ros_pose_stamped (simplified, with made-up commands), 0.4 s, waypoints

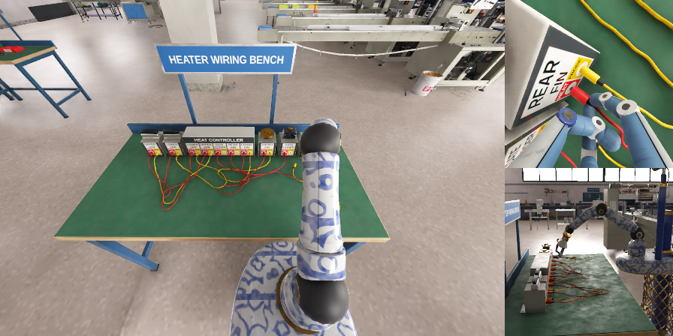R 689 -156 45, 43 -1 -90, -90 -1 -43, 16, tips 0 27 99, 9 5 147, -9 5 147. Base. Head 0 49. Camera 17 151 712, 66 0 -75, 0 -100 0
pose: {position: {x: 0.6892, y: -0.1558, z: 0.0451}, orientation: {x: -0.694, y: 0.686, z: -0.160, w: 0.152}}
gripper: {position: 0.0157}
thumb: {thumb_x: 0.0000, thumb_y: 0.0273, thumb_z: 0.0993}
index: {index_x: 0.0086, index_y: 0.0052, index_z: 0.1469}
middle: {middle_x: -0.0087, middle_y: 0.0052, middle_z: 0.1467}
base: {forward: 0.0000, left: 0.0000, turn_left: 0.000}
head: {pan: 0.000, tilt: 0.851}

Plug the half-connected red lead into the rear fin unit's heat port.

pose: {position: {x: 0.7049, y: -0.1558, z: 0.0490}, orientation: {x: -0.693, y: 0.684, z: -0.166, w: 0.157}}
gripper: {position: 0.0031}
thumb: {thumb_x: 0.0000, thumb_y: 0.0278, thumb_z: 0.1003}
index: {index_x: -0.0014, index_y: -0.0005, index_z: 0.1412}
middle: {middle_x: 0.0013, middle_y: -0.0005, middle_z: 0.1411}
base: {forward: 0.0001, left: -0.0001, turn_left: 0.000}
